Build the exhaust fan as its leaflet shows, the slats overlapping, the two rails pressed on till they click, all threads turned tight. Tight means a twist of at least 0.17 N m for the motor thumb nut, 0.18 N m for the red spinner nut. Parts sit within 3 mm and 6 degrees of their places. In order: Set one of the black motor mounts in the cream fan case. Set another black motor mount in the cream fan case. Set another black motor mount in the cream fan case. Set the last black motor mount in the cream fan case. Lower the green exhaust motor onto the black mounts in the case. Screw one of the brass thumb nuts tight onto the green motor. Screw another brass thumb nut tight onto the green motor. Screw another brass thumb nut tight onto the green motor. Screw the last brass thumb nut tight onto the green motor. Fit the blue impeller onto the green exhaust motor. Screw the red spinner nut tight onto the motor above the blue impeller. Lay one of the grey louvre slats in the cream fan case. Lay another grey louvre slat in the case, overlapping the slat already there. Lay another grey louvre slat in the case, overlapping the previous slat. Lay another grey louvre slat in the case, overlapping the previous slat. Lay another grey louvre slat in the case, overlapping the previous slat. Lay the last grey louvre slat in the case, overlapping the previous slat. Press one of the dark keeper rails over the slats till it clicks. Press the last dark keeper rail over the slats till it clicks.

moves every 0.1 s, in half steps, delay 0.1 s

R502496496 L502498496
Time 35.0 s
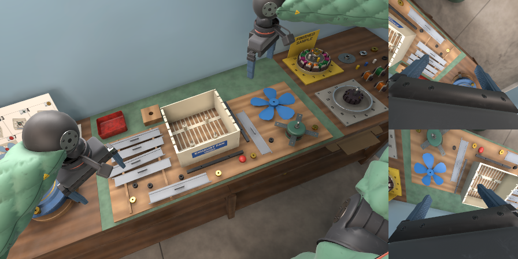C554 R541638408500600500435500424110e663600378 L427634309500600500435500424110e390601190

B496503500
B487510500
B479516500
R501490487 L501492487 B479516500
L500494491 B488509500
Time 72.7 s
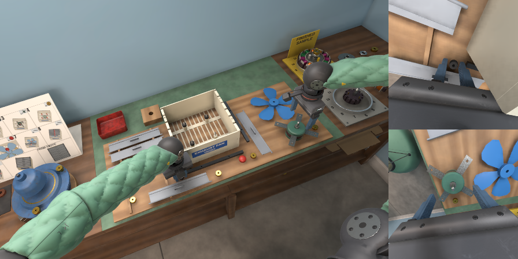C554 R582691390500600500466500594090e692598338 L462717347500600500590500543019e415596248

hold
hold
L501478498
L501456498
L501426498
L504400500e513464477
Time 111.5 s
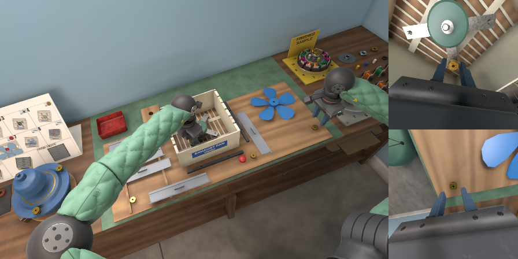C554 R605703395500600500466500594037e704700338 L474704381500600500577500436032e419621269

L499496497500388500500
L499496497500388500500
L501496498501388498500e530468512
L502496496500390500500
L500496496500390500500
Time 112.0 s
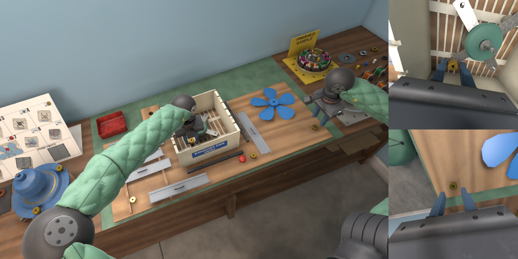C554 R605703395500600500466500594037e704700338 L474704381500600500593499536032e425610270

L499496497500390500500
L499496497500390500500
L501496498500388500500
L501496498500390500500e550462516
L501496498500388500500
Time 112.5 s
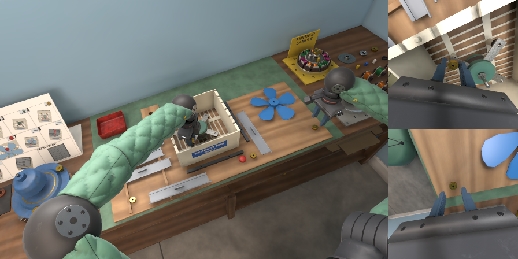C554 R605703395500600500466500594037e704700339 L474704381500600500517500598032e433599270

L499496497500388500500
L500496496500388500500
L499496497500398500500
L501496498500434500500
L499498497500476500500
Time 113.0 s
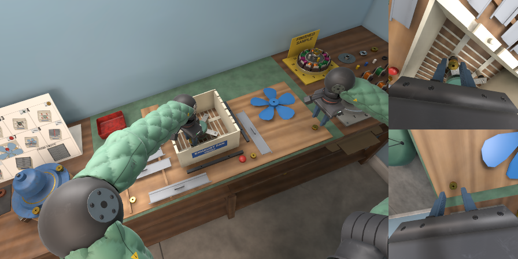C554 R605703395500600500466500594037e704700339 L474704381500600500428500569032e448587272

hold
hold
L502496496500516500469
L502496496500536500500
L501496498500568500500
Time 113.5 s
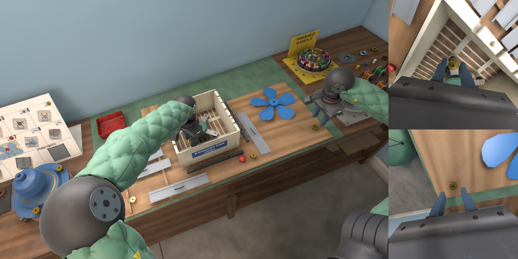C554 R605703395500600500466500594037e704700339 L474704381500600500430500572031e448586272

L501496498502596501500
L501496498503610499500
L501496498500614500500
L501496498500614500500
L501496498500612500500e462556507
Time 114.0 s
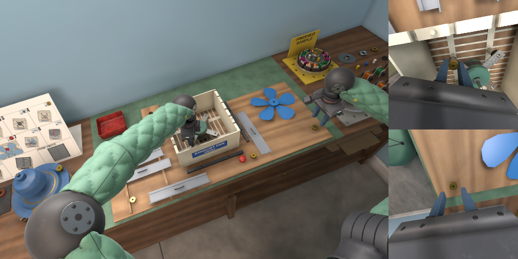C554 R605703395500600500466500594037e704700339 L474704381500600500515500599023e436596271

L501496498500608500500
L501496498500610500500
L501496498500614500500
L501496498501610498500e477552507
L501496498501612498500
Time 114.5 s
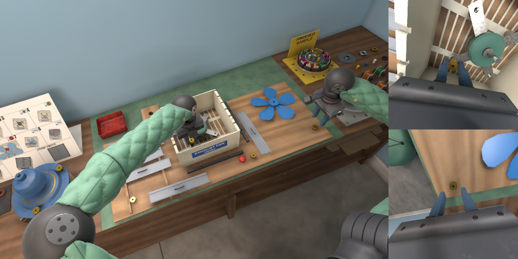C554 R605703395500600500466500594037e704700338 L474704381500600500593500537023e426608270

L501496498502610501500
L502496496502610501500
L502496496501612498500e487546509
L502496496500614500500
L502496496500610500500
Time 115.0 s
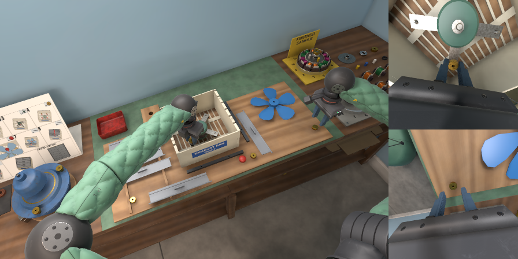C554 R605703395500600500466500594037e704700338 L474704381500600500579500439023e420619269

L501496498500612500500
L502496496500612500500e493540510
L502496496500612500500
L502496496500610500500
L502496496500612500500e499532511
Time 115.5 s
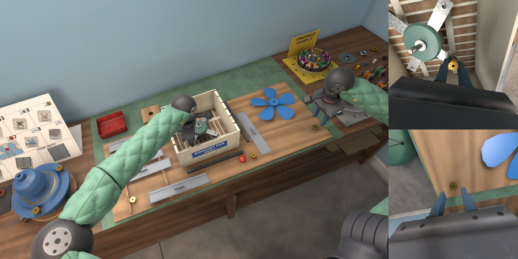C554 R605703395500600500466500594037e704700338 L474704381500600500487500401023e416628269

L502496496500612500500
L502496496500610500500
L502496496500614500500
L502496496500610500500
L502496496500604500500e505524513
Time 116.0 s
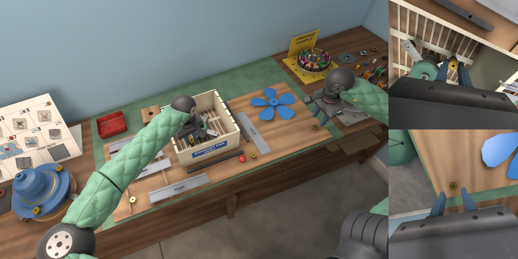C554 R605703395500600500466500594037e704700338 L474704381500600500408500462023e414635269

L502496496500564500500
L502496496500524500500
hold
hold
L502496496500484500510
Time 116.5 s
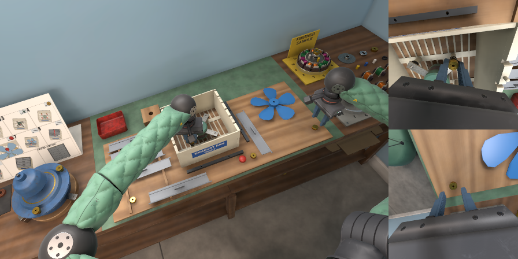C554 R605703395500600500466500594037e704700338 L474704381500600500400500500023e413638269

L502496496500464500509
L501498498500430500500
L499498497500402500500
L499498497500390500500e512484508
L499496497500388500500
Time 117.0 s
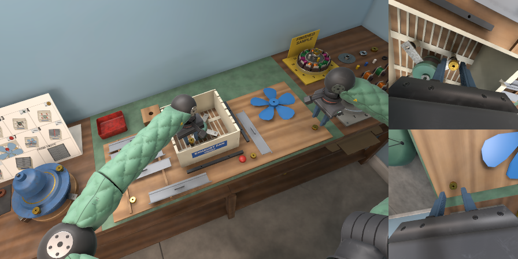C554 R605703395500600500466500594037e704700338 L474704381500600500417500445032e414636269

L501496498500390500500e516478509
L501498498501390498500
L501496498501388498500
L500496496500390500500
L499496497500388500500e519474511
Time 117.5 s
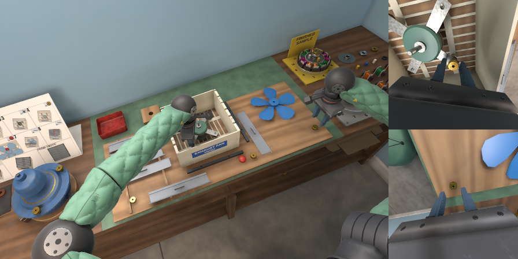C554 R605703395500600500466500594037e704700338 L474704381500600500505500400032e416629269

L501496498500388500500
L501496498501390498500
L502496496501390498500e520474509
L499496497500390500500
L499496497500390500500
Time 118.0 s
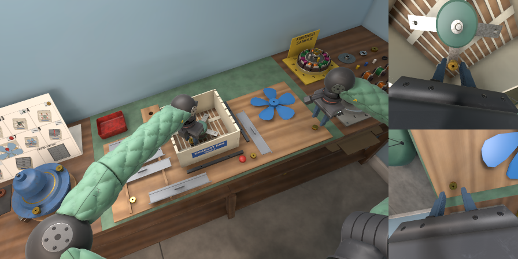C554 R605703395500600500466500594037e704700338 L474704381500600500589500454032e419620269

L499496497500386500500
L502496496500390500500e530468512
L502498496500388500500
L501496498500388500500
L499496497501390498500e535466514
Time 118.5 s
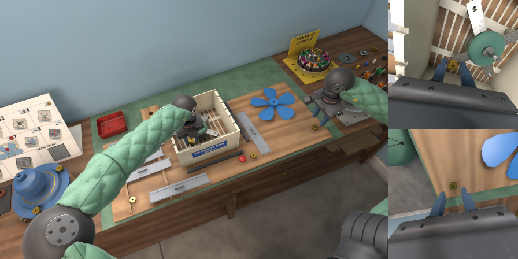C554 R605703395500600500466500594037e704700339 L474704381500600500584500554032e425609270

L499496497501388498500
L501494498500388500500
L501496498500390500500
L500498496500390500500
L500496496500390500500
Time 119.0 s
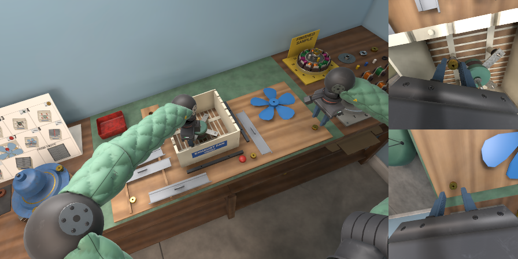C554 R605703395500600500466500594037e704700338 L474704381500600501497499600032e435597271

L499496497500388500500
L501496498501396498500
L501496498501434498500
L499496497500476500500
hold
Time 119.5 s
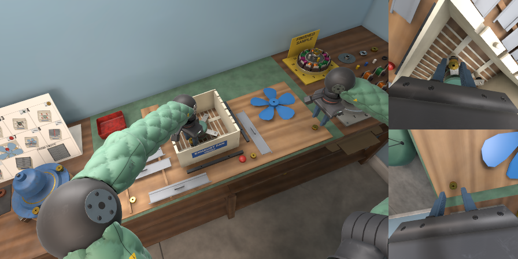C554 R605703395500600500466500594037e704700339 L474704381500600501425500566032e447587272

hold
L502496496500516500469
L502496496500538500500
L502498496500568500500
L501498498500596500500
